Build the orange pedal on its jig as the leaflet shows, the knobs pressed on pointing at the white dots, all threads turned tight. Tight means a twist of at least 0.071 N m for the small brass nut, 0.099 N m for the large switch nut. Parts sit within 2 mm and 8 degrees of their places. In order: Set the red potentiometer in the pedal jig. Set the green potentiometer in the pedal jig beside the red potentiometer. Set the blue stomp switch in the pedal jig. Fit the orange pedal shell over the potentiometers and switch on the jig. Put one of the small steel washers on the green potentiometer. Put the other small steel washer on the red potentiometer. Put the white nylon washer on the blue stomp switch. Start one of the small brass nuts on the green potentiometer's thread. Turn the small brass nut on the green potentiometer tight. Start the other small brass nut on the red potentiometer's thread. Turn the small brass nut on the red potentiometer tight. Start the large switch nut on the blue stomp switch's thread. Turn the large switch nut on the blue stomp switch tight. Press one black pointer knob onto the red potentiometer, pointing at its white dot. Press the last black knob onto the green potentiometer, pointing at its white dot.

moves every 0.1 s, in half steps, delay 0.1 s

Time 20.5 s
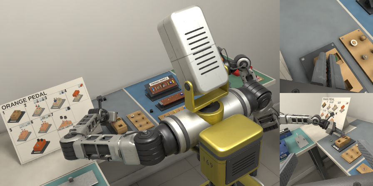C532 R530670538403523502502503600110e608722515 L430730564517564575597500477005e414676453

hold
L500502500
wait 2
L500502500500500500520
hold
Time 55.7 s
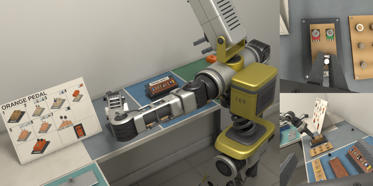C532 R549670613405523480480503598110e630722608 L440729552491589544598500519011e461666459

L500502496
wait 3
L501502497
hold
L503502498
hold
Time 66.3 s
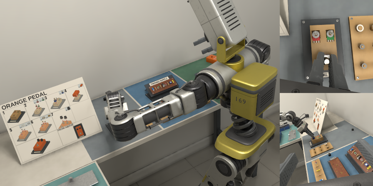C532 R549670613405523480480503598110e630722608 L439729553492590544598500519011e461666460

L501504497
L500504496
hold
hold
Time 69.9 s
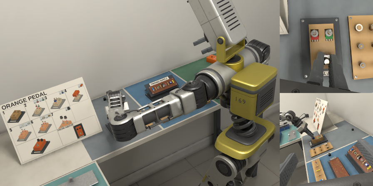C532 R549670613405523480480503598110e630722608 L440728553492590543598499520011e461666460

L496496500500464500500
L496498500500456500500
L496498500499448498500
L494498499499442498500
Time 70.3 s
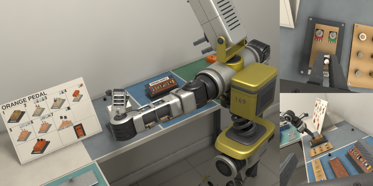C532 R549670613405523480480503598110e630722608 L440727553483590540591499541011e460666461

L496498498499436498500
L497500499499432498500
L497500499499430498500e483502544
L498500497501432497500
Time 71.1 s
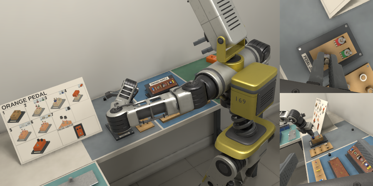C532 R549670613405523480480503598110e630722608 L439726552460591508515498599011e455668476

L502500499502462499500
L502500499502470499500
L502500499499478498500
L502500499499484498500e497492514
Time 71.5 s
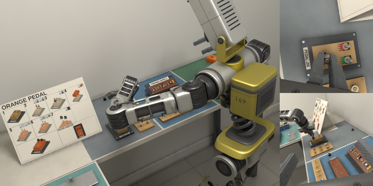C532 R549670613405523480480503598110e630722608 L439726552459591497487497599011e454670482

L500500500500490500500
hold
hold
L498504497
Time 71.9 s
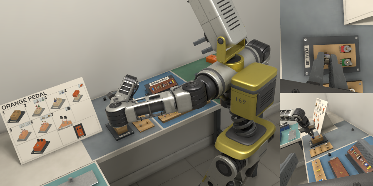C532 R549670613405523480480503598110e630722608 L439726552460591493478498598011e453669484

L498508494
L498508494499500498500
L499506498
L498504501
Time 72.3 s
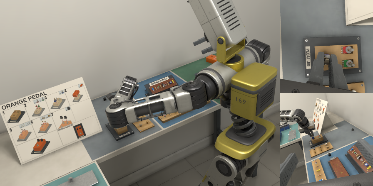C532 R549670613405523480480503598110e630722608 L439727551461592493478498598011e453669483

hold
hold
hold
L500502500
L502506499
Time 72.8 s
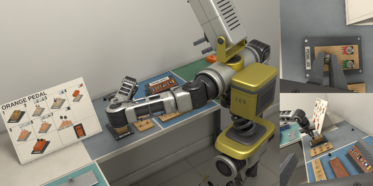C532 R549670613405523480480503598110e630722608 L439728551461592493478498598011e453669484

L502510499
L500512500
L500514500
L500500500
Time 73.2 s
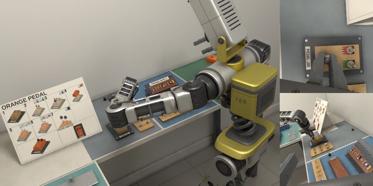C532 R549670612405523480480503598110e630722608 L439729551460592493478498598011e453670484

hold
hold
L500500500
hold
hold
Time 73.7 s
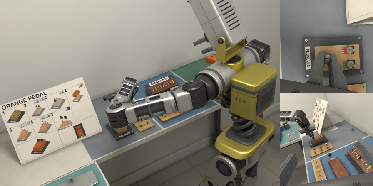C532 R549670613405523480480503598110e630722608 L439729551461592493478498598011e453670484

hold
L500502500
L498502501
hold
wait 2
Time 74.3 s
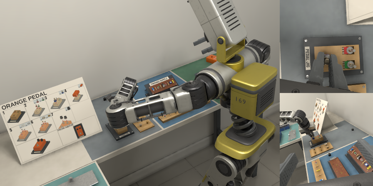C532 R549670613405523480480503598110e630722608 L439729551461592493478498598011e453670484

L500502500501500502500
L500506500
L500510500
L500512500
L500512500
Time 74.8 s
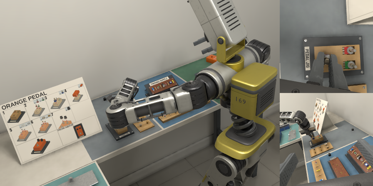C532 R549670613405523480480503598110e630722608 L439730551460592493478498598011e454670484

L500512500
L500510500
L500510500
L500508500
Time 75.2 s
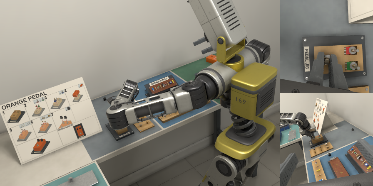C532 R549670613405523480480503598110e630722608 L439733551460591493478498598011e454671484

hold
hold
L500502500500500500520
hold
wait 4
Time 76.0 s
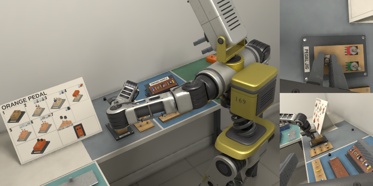C532 R549670613405523480480503598110e630722608 L439734551460591493478498598011e454671484

hold
hold
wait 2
R507512522501506494500 L500478500
R515524542503512486500 L501456502500502500500
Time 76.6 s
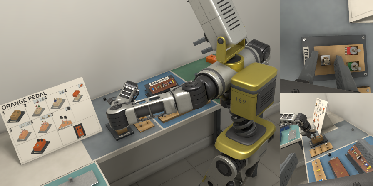C532 R549670613405523480480503598110e630722608 L439734551460591493478498598031e454671484

R524534563503518479500 L507448503499512503500
R527544580503522475500 L510454505498524508503
R534552594502526470500 L509464506497538514500
R539558606502530466496 L510472508497550518500
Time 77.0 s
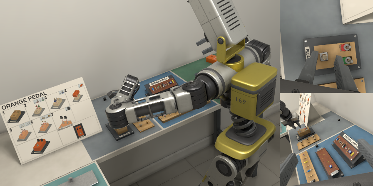C532 R554677625407536492493503600110e636719609 L440724552457590497488498599034e454668482

R540560607499530465500 L514472510501558521500
R542560606496530464500e526468519 L516472511504558521503
R544558607496532464500e520466523 L518472513506556520500
R544558607495532465500 L519472514506556517500
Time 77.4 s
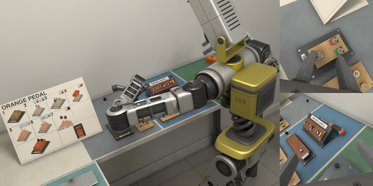C532 R562690649420559511515503599106e643712612 L443718554447583517528499596037e455667475

R543558605493530467500 L519474511508554516500
R545558604490530466497 L519476511510548515503
R545556604488532467500 L516478511510542512500
R545556604487532468500e479460542 L514482510508538509500
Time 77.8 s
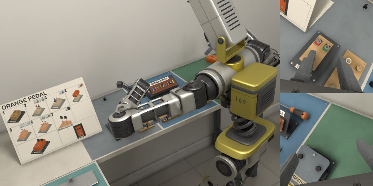C532 R572703672442578522538502593103e646702619 L447712557448574543564500577040e459665463

R545556600485532469500e461468544 L510488505507530507500
R542554596482530471500e447472543 L508492505506524506500
R539548591483528473500e435474544 L507492503505518504500
R534544583483526477497 L507492503503510501500
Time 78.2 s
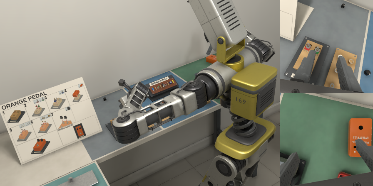C532 R583715694467592522558501581103e639695628 L449709558456568558580501560040e463664455

R528538570484524479500 L506494501
R522532557486520483500
R515532538492512488500
R506532525497506495500
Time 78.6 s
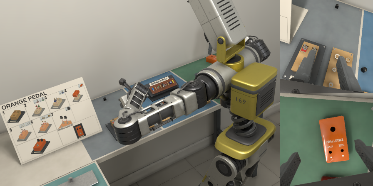C532 R589723708484598515571501570100e624688637 L451707558459567561583500556040e464664453

R501530513
R499524506
R498514501
hold
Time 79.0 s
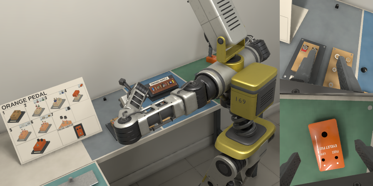C532 R591731712488599512574500567100e620687638 L451707558459567561583500556040e464664453

hold
hold
R499514498500502500482
R501528497500502500475
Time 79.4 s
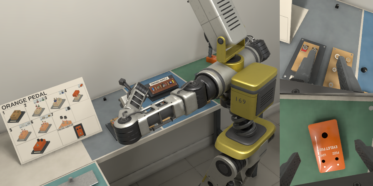C532 R591731712488598513574500567100e620687638 L451707558459567561583500556040e464664454

R502534499
R500532500
R499530498
R500526500
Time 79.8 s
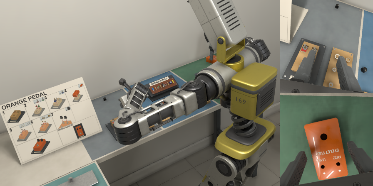C532 R591739712488598513575500567075e620689637 L451707558459567561583500556040e464664454

R500520500
R500518500500502500497
R500516500
R500512500
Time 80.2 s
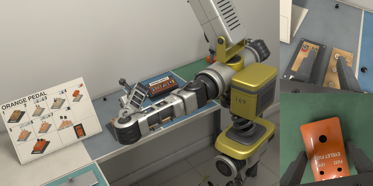C532 R591743712488599513575500566072e619691636 L451707558459567561583500556040e464664454

hold
hold
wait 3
R500500500502500499460
R500500500502500499460
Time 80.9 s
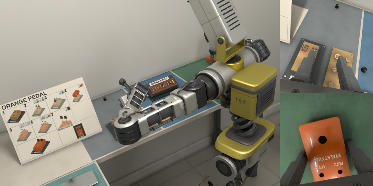C532 R591744712489599513575500566072e619691636 L451707558459567561583500556040e464664454

R500500500500500500460
R500500500498500501490
R500500500500500500490
R500500500500500500490
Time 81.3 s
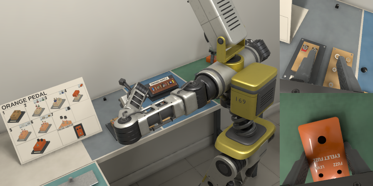C532 R591744712489598513575500566059e619691636 L451707558459567561583500556040e464664454

hold
hold
hold
hold
R500478500
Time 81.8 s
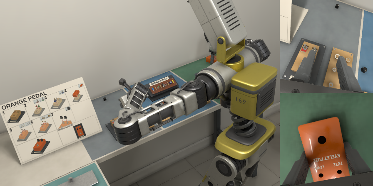C532 R591744712489598513575500566059e619691636 L451707558459567561583500556040e464664454

R498452497
R488428484
R474422467500494500500e518500495
R460434449500474500500e517508494
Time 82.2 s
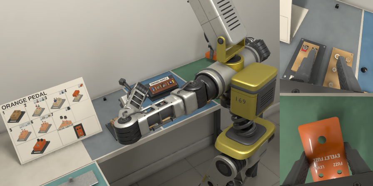C532 R589733710489598513575500566059e622690636 L451707558459567561583500556040e464664454

R448454434500452500500e516512492
R437464417498444501500
R427466404498444501500e513508494
R422466400498444501500e515488502
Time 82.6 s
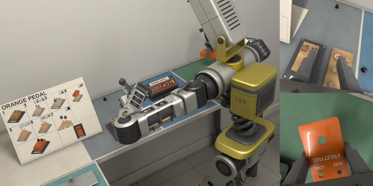C532 R577722694485598509549499587059e626692634 L451707558459567561583500556040e464664454

R422468400497446499500e510474508
R428470406497450499500e503468512
R434472412498452501500e493474512
R442474423498458501500e486478511
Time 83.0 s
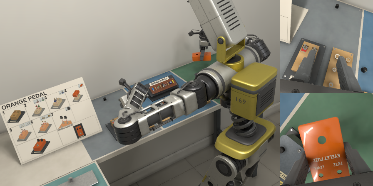C532 R563716676483599503516499599059e628688636 L451707558459568561583500556040e464664454

R448478434498462501500e481476512
R457482447498468501500e483478511
R466484458500476500500e484486508
R478490469500484500500
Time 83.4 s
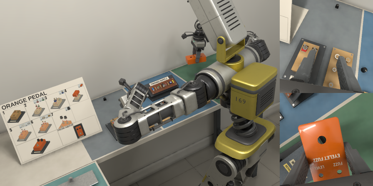C532 R552711661483599498487500599059e624683638 L451707558458567561583500556040e464664454

R485494481500490500500
R493498493
hold
hold
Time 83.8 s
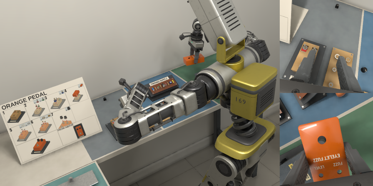C532 R548710656483599497479500598059e622682639 L451707558459567561583500556040e464664454

R500498500
B500500506
B500500516
B500500528
L499500498 B500500539
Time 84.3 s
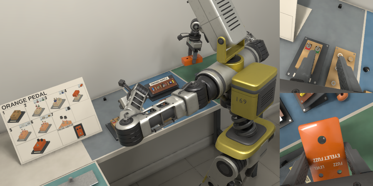C532 R544710655483599496476500597059e619682640 L449707554457567560581500559040e466664451

R499500498 B500500548
L499500498 B500500557
R497500499 B500500564
B500500570
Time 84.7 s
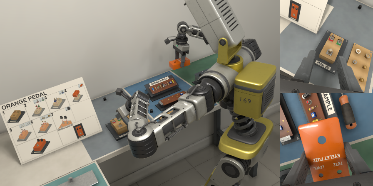C532 R523710648484599494461500592059e602682644 L446707534448567552571500571040e477664436

B500500574
L501500497 B500500577
B500500578
L500500500 B500500576
